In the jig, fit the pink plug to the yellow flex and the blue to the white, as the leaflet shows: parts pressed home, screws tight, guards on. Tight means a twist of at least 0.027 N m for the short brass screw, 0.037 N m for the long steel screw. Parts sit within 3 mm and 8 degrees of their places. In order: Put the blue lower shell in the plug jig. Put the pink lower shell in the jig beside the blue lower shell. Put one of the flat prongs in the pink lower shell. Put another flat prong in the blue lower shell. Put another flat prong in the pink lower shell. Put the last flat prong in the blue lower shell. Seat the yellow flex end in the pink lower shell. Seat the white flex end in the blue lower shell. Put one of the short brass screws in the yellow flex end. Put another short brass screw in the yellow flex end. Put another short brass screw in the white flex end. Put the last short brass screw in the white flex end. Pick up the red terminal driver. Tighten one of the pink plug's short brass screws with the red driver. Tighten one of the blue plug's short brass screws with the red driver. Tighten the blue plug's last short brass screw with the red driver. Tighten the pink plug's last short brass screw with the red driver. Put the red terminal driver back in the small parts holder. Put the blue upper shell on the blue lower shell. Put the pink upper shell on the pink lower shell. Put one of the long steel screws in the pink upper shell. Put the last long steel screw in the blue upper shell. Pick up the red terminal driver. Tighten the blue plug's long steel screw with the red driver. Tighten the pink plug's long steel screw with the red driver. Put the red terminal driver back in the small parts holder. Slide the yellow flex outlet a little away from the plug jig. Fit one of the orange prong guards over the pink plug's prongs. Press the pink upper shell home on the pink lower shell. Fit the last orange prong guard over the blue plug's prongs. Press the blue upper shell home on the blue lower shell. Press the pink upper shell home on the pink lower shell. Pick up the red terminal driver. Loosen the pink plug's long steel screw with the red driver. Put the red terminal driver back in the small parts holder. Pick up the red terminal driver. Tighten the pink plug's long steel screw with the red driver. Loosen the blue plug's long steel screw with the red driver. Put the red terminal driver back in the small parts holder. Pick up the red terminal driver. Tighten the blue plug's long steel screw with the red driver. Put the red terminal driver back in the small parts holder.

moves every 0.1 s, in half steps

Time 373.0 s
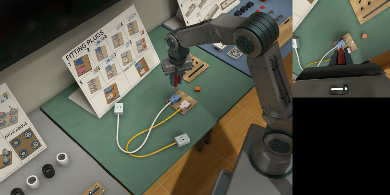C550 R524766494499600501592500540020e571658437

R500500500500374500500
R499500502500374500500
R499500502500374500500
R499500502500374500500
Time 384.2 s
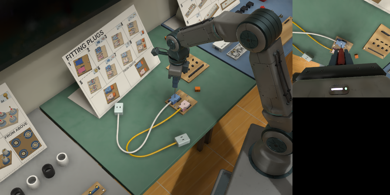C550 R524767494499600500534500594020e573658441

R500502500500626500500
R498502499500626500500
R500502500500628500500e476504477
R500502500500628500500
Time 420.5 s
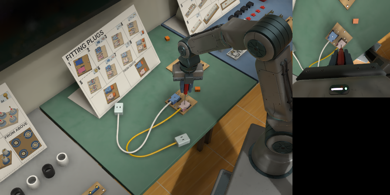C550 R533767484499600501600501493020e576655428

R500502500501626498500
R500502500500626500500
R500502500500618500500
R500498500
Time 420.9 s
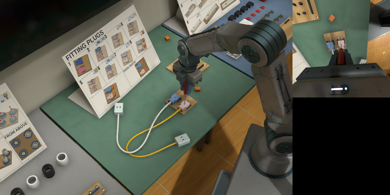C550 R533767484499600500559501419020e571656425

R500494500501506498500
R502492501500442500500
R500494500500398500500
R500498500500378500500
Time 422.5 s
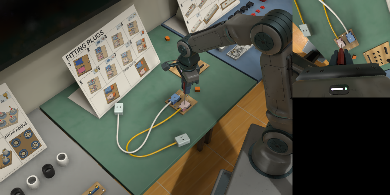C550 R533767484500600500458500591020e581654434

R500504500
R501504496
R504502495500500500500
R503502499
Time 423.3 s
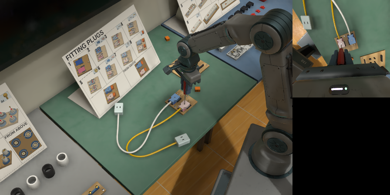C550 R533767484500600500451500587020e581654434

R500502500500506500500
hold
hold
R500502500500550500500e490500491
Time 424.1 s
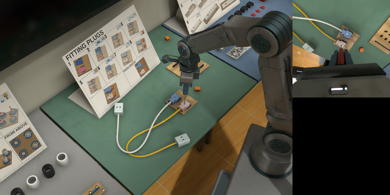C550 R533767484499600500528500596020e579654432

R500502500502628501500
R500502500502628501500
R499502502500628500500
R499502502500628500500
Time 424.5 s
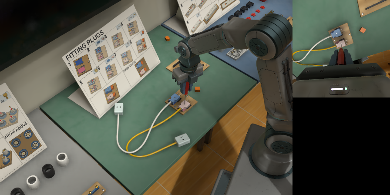C550 R533767484499600501588501548020e577655429

R499502502500628500500
R500502500502628501500e478506478
R499502502503628499500
R499502502501628498500
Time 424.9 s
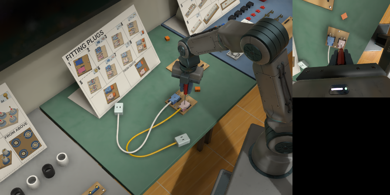C550 R533767484499600501587501451020e573656425

R499502502500618500500
R502498501502568501500
R500494500503508499500
R502492501500444500500
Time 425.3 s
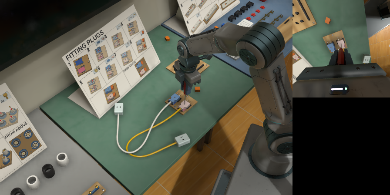C550 R533767484500600501554501416020e571656423

R502494501500400500500
R502498501500378500500
R500500500500374500500
R498500499498374499500
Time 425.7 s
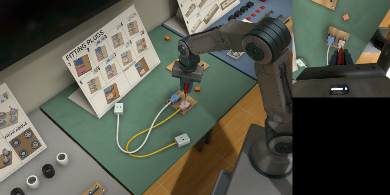C550 R533767484499600501598501478020e575655427

R500498500500374500500
R500498500500374500500
R500500500500374500500
R499500502500374500500
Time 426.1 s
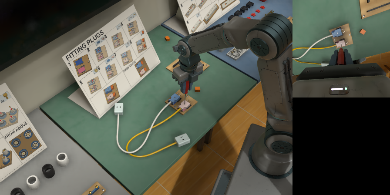C550 R533766484499600501578500563020e578654430

R499500502500374500500
R499500502500374500500
R500500500500374500500
R500502500500374500500
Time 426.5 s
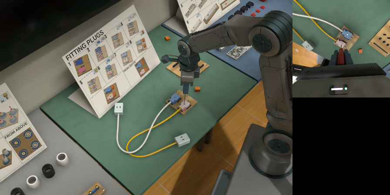C550 R533767484499600500511500599020e580654432

R500502500500382500500
R500504500500422500500
R500504500
R503504497
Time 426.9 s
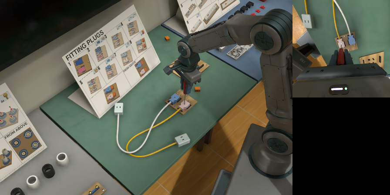C550 R533767484499600500446500584020e581654434

R503502497500500500500
R501500498
R499502502
R499502502499510497500
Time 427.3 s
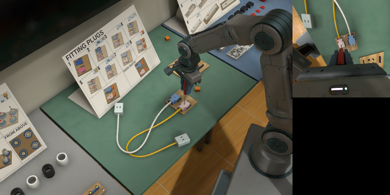C550 R533768484499600500446499584020e581654434

R500502500500518500500
R500502500500514500500
R500502500500506500500
hold
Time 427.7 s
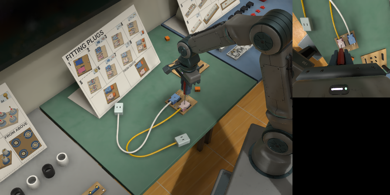C550 R533768484499600500453500588020e581654434

hold
R500502500500550500500
R500502500500600500500
R500502500500624500500e485502482
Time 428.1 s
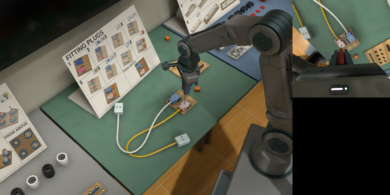C550 R533768484499600500485500599020e580654433

R500502500500626500500
R500502500500628500500
R500502500500628500500
R500502500500628500500
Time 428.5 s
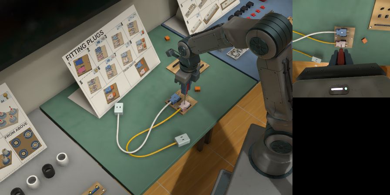C550 R533768484499600500559501581020e577655430

R500502500501626498500
R500502500500626500500
R500502500500626500500
R500502500500626500500
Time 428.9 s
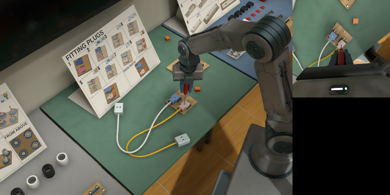C550 R533768484499600501600501493020e575655427

R500502500501626498500
R500502500500628500500
R500502500500618500500e472508476
R500498500
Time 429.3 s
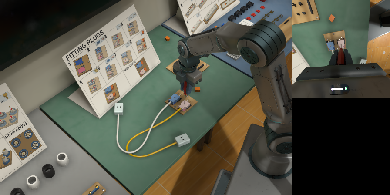C550 R533768484499600500558501419020e570656424

R500494500501506498500
R500492500500442500500
R500494500500398500500
R500498500500378500500
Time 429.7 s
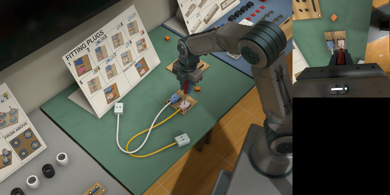C550 R533766484500600501579501439020e572656424

R502500501500374500500
R502500501500374500500
R500500500500374500500
R500500500500374500500
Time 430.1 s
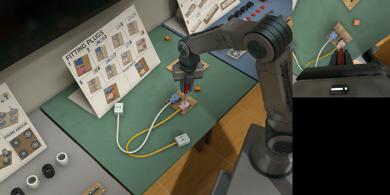C550 R533767484499600501597501523020e576655428

R499500502500374500500
R499500502500374500500
R499498502500374500500
R500498500500374500500
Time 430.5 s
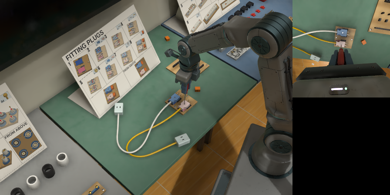C550 R533767484499600500543500590020e579654431

R500500500500374500500
R500502500500374500500
R500502500500382500500
R500504500500424500500
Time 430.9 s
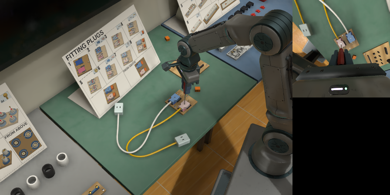C550 R533767484499600500458500591020e581654433

R500504500500470500500
R501504496500494500500
hold
R501502498
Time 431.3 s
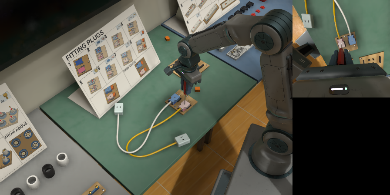C550 R533767484499600500446499584020e581654434

R499502502500502500500
R499502502498510499500
R500502500500518500500
R500502500500514500500
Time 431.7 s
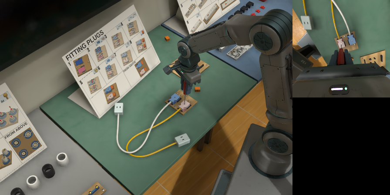C550 R533768484499600500451500587020e581654434

hold
hold
hold
hold
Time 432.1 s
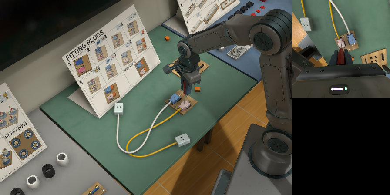C550 R533768484499600500453500588020e581654434

R500502500500550500500
R500502500500600500500e485502487
R500502500501626498500
R500502500501628498500
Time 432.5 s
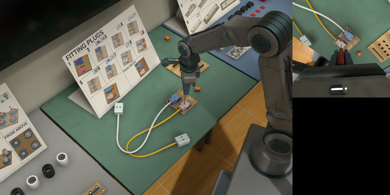C550 R533768484499600500507500600020e579654432

R500502500500628500500
R500502500500628500500
R500502500500626500500
R500502500500626500500
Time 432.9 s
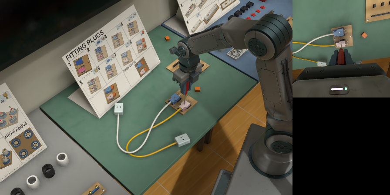C550 R533768484499600500582500557020e576655429

R500502500502626501500
R500502500500628500500
R500502500500628500500
R499502502500626500500e473508479
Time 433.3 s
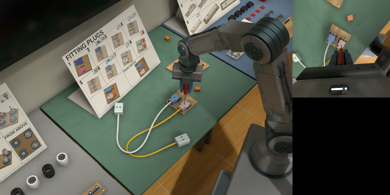C550 R533768484499600501596501471020e573655426

R500502500500626500500
R500502500501618498500
R500498500
R500494500502506501500
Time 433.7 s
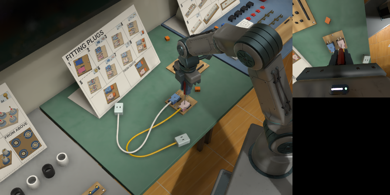C550 R533768484500600501551501414020e569657422

R502492501500442500500
R502494501500398500500
R499498502500378500500
R500500500500374500500
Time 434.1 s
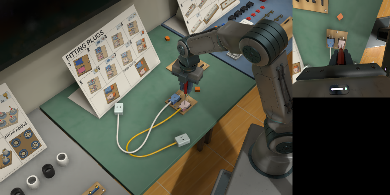C550 R533767484499600501590501457020e573655425

R500500500498374499500
R500500500498374499500
R500498500500374500500
R502500501500374500500
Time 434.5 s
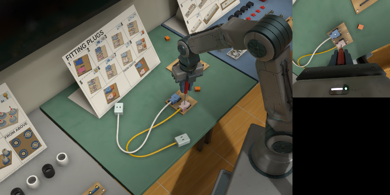C550 R533767484499600501590500544020e577654429

R500500500500374500500
R499500502500374500500
R500498500500374500500
R500500500500374500500
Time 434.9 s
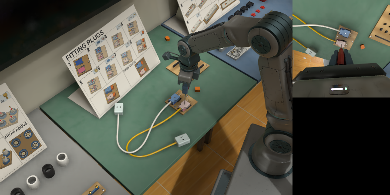C550 R533767484499600500522500598020e579654432

R498502499500374500500
R499502502500382500500
R499504502500424500500
R500504500500468500500
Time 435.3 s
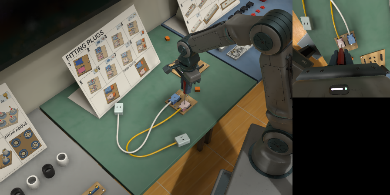C550 R533767485500600500448500586020e581654434

R501504496
R504502495
R501502498
R497502501500502500500
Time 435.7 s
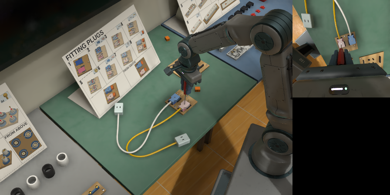C550 R533767484499600501446499584020e581654434

R497502501498510499500e489504496
R500502500500518500500
R500502500500514500500
hold
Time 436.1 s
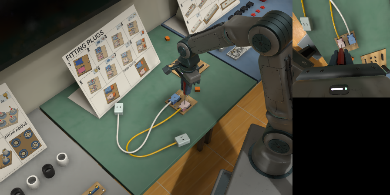C550 R533768484500600500453500588020e580654433

R500502500500502500500
hold
hold
R502502501500550500500
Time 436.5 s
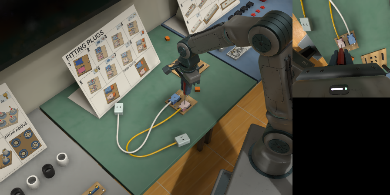C550 R533768484500600500453500589020e580654433

R500502500500600500500
R500502500500624500500
R500502500500626500500
R500502500500628500500
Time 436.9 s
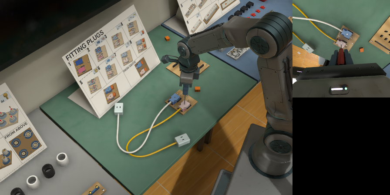C550 R533768484499600500518500598020e578655431

R500502500500628500500
R500502500500628500500
R500502500500626500500
R500502500500626500500
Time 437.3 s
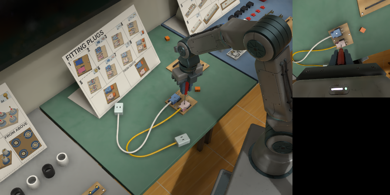C550 R533768484499600501593500537020e575655428

R500502500500626500500
R500502500502628501500e476506477
R500502500502628501500
R500502500500626500500
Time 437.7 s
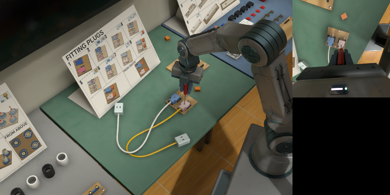C550 R533768484499600501587501450020e571656424

R499502502500618500500
R500502500500576500500
R500502500502532501500
hold
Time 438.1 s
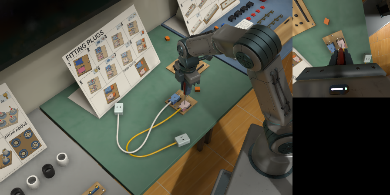C550 R533768484500600501547501412020e568657422

hold
R499502502500510500500
R499502502500520500500
R500502500500526500500
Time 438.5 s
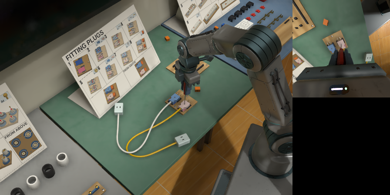C550 R533768484500600501541501409021e568657421

R500502500500524500500
R500502500500516500500
hold
hold
